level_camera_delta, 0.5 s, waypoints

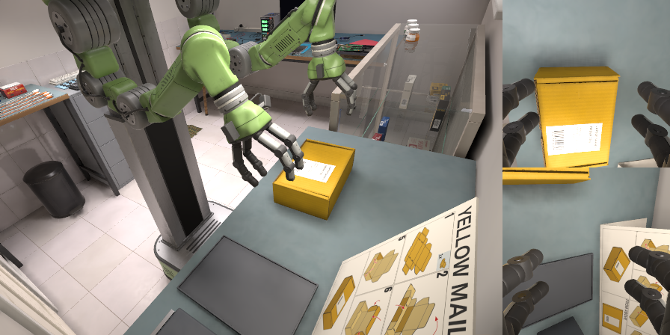R 13 343 425, 42 87 -27, 72 -50 -47, 80, tips 18 -48 147, 18 48 147, -18 47 147, -18 -47 147. L 190 359 712, 16 98 -10, 84 -19 -50, 96, tips 18 56 146, 18 -56 146, -18 -56 147, -18 56 147. Base. Camera 544, -6 61 79, 100 10 0

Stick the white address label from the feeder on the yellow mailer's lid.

R500499500500500500501t500500500i500500500m500500500r500500500 L524480538499500498501t500500500i500500500m500500500r500500500
